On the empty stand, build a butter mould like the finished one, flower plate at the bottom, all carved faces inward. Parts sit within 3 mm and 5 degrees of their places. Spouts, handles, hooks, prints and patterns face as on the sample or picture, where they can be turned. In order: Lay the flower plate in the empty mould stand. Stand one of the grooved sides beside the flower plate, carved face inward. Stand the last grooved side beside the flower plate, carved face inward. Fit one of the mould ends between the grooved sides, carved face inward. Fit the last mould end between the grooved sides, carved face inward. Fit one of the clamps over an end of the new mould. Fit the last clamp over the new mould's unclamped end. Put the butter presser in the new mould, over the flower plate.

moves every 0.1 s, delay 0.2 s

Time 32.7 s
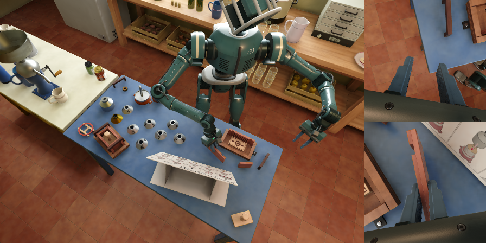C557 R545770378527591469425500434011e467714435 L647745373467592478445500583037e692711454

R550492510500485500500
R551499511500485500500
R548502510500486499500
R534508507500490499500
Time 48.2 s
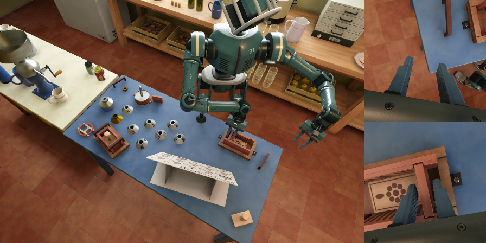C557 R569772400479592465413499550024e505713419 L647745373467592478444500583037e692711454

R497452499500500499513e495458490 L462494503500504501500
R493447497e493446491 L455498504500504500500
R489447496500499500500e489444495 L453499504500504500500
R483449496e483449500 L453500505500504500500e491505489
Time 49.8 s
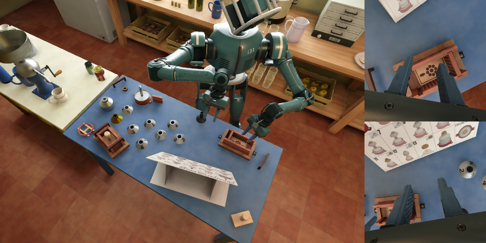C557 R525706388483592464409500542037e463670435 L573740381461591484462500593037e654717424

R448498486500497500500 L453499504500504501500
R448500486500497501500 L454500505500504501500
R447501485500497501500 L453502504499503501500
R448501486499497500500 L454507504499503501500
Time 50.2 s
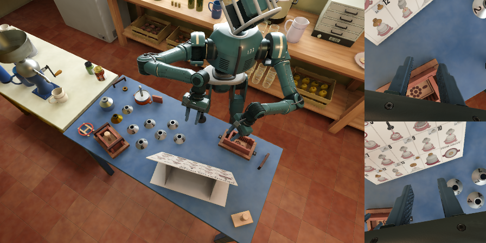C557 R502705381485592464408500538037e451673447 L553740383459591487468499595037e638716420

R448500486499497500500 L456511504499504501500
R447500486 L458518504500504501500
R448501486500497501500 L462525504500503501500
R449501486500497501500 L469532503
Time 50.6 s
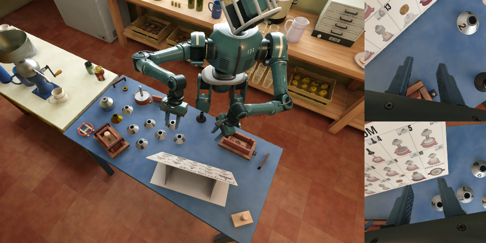C557 R482705376487592463406501534037e446677454 L536743385458590488473500596037e626716419

R451502486499497500500 L476535503499501501500
R463509490 L486531501499501501500e488514509
R477514494 L494523501e494512507
R490511497500499501500 L498512501
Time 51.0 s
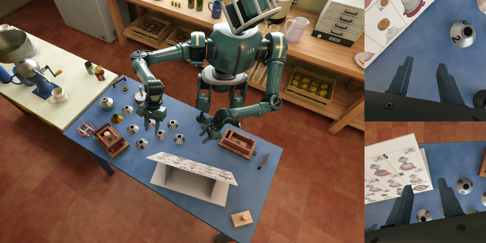C557 R458706369489592462405501530037e443679459 L521757387457590489476500597037e613720422

L500504500
hold
hold
hold
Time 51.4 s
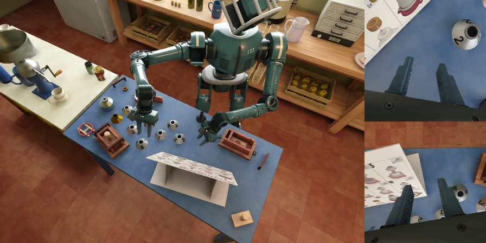C557 R454710368489592462404500529037e443680460 L520762387456589489476500597037e613722423

B496498493
B488493480
B478488465
B469483452
B462480442
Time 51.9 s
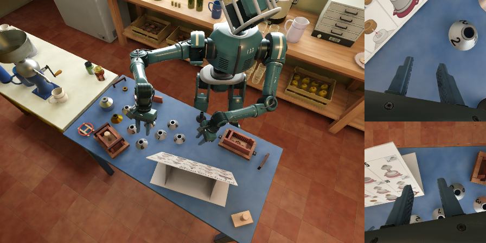C557 R448710375487592463405500533037e438680471 L514762392456589491480500598037e606722426

L500500501 B458478434
B455477429
B454476427
B455477430
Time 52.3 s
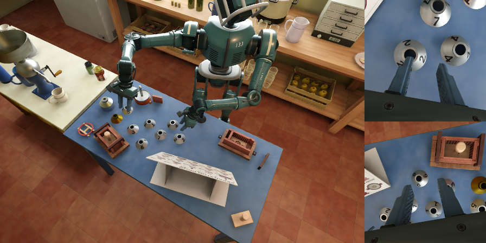C557 R418710417480592465413500549037e426680515 L486762421455589499498500600037e582722438

B459479435
B465482444
B472485456
B481490470
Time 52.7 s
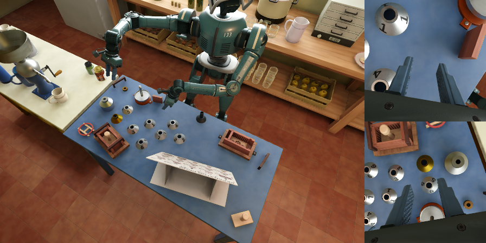C557 R397710464475592469423500564037e422680552 L464762455456589507516500599037e564722452

B491495484
hold
hold
hold
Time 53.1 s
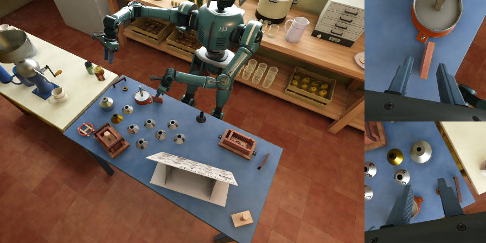C557 R389709491472592472430501571037e423680576 L456762475457589511526501597037e554722462

hold
hold
hold
L499501500
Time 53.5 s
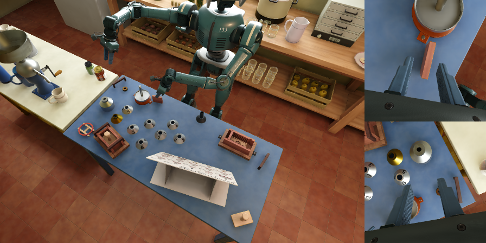C557 R389710490472592472430500571037e423680575 L456762474457589511526500597037e555722461

L496507504500501500500
L494515507499502500500
L494519506
L496519504500501499500
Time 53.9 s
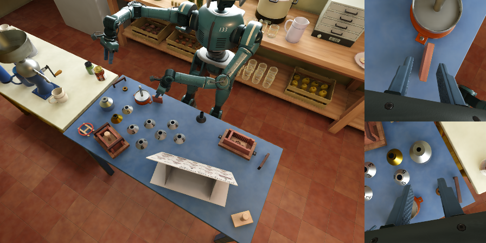C557 R389709490472592472430500571037e423680575 L455764476457589512527500596037e554722462

L498518502
L500516500500500500500
L500514500
L501511500
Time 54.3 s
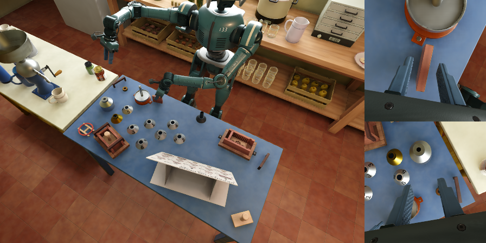C557 R389710490472592472430500571037e423680575 L453773477458590512528501596037e552725466

L500506500
hold
hold
L500500501500500500471
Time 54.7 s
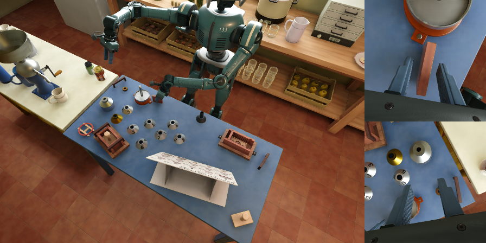C557 R389710490472592472430500571037e423680575 L453776477457590512528501596037e552726466

hold
hold
hold
hold
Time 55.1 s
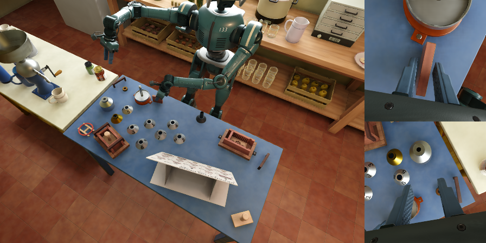C557 R389710490472592472430500571037e423680575 L453776477457590512528501596016e552726466

hold
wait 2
L501488499
L502474498
L508461493500498500500
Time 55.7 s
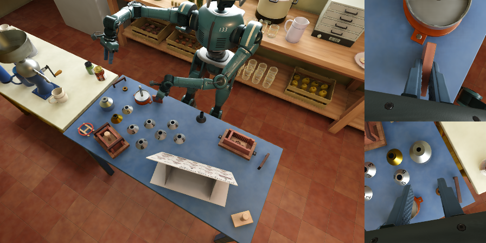C557 R389710490472592472430500571037e423680575 L453775477457590512528501596011e553726466

L516455488501495500500
L525457483501493500500
L531464480502492499500e525495479
L536471476502490499500e530499480
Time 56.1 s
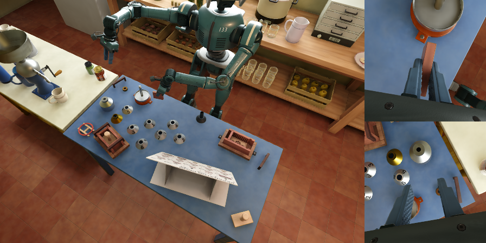C557 R389710490472592472430500571037e423680575 L458758473457589510523500597011e558720458

L540478474502489499500
L543485472502489499500
L545491471502488500500
L545497471502488500500
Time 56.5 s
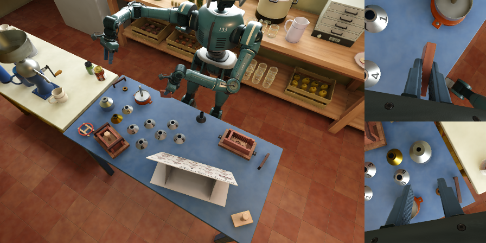C557 R389710490472592472430500571037e423680575 L472748464456590507511498599011e568720451

L545500471502488499500
L545500470502488500500
L545500470502488500500
L545500471502488500500
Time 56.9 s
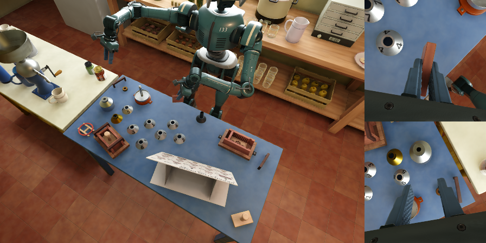C557 R389710490472592472430500571037e423680575 L491745451455590501493495600011e587721445

L545500471502488500500
L545500471502487500500e542500505
L545500471502487500500
L545501471502488500500
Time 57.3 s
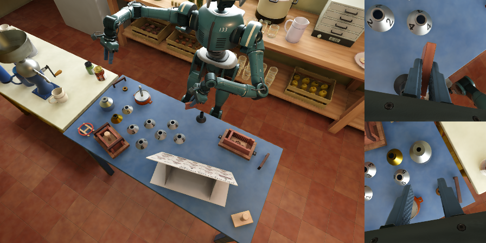C557 R389710490472592472430500571037e423680575 L513745437455589495472491596011e611722445

L545500470502488501500
L545499470502488501500
L545500470501488501500
L545500471501488501500
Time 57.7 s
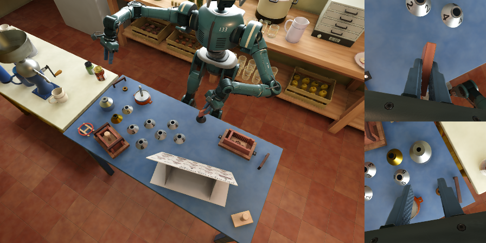C557 R389710490472592472430500571037e423680575 L532745423455589490455488589011e629719449

L545500471502488501500
L545499470502488501500
L545500470501488501500
L545500470501488501500
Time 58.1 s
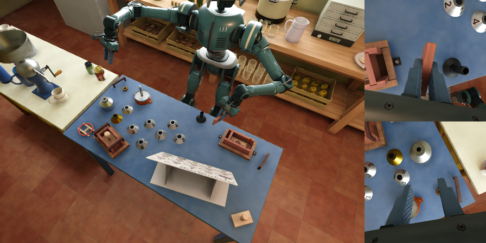C557 R389710490472592472430500571037e423680575 L552746410456589484440485579011e642713454

L545499471501487501500
L545499471501487501500
L545499470501488501500
L544501470501488501500
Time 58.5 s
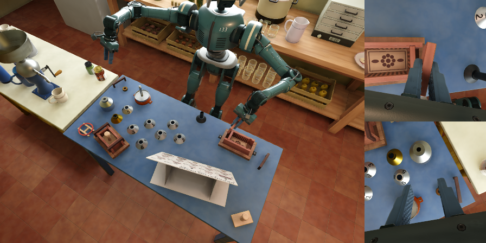C557 R389710490472592472430500571037e423680575 L571745397458588478427482566011e651708459

L541504473501489501500
L529511481500492501500
L516516490500496501500
L506512496500498500500
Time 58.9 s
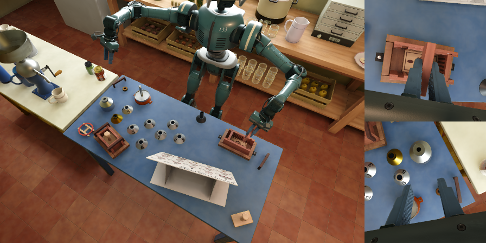C557 R389710490472592472430500571037e423680575 L589747385461588473417479552011e655705462

L501505499
hold
hold
L500505500
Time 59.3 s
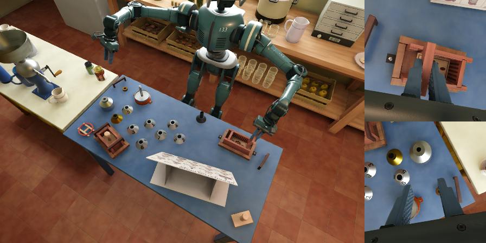C557 R389710490472592472430500571037e423680575 L592751383461588472416479550011e655706462

L501511500500500501500
L501513501
L501510501
L501505500
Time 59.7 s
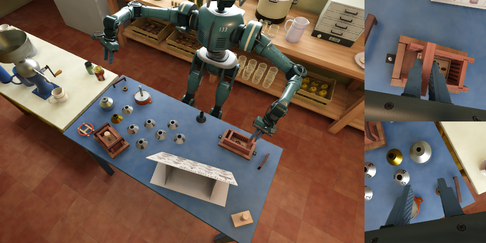C557 R389710490472592472430500571037e423680575 L592754384461588472416479550011e655706462

hold
hold
hold
hold
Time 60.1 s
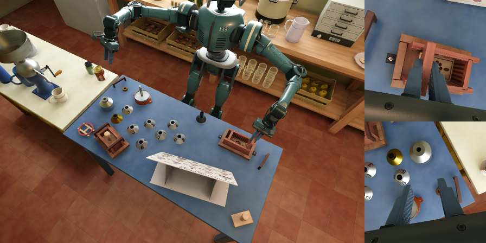C557 R389710490472592472430500571037e423680575 L592756384461587472416479550011e655707463

L500501501
L500503501
L500505500
L500504499
L500503500
L500502500
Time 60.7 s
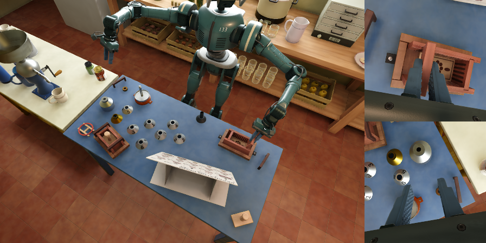C557 R389710490472592472430500571037e423680575 L592758384461587472416479550011e655707463

L501501499
L501500499499500499500
hold
L500501501498500497500
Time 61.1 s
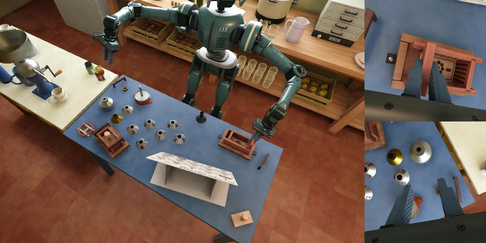C557 R389710490472592472430500571037e423680575 L593758383461588472416479550011e655707463

L499502501497500495500
L498503501496499493500
L497503501496500493500
L497503501496500493500
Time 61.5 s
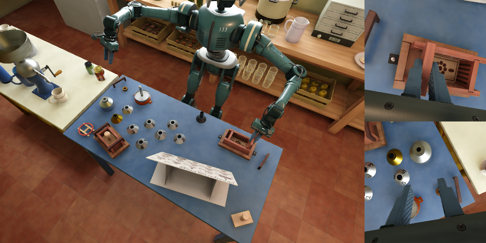C557 R389710490472592472430500571037e423680575 L592759384466588468415485551011e655707463

L497503502496500493500
L498504502496500494500
L499505501
L500505500500500499500
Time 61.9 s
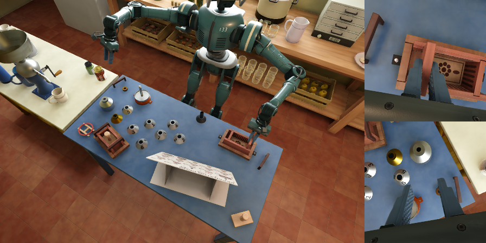C557 R389710490472592472430500571037e423680575 L591760384475589463414498551011e654708462

L501505500
L500505500
L500506500
L500506500
